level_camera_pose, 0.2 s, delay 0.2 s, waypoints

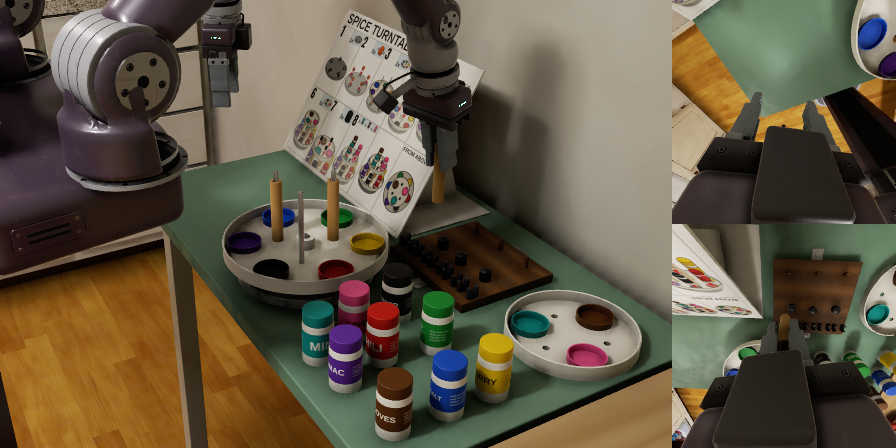R 161 538 1181, 14 98 12, 67 0 -74, 17. L -182 503 1368, 0 100 0, -8 0 -100, 60. Base. Camera 704, 0 48 88, 100 0 0
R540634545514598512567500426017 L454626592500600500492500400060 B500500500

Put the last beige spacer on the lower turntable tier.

R519625535513599512569500428000 L455626592500600500491500400060
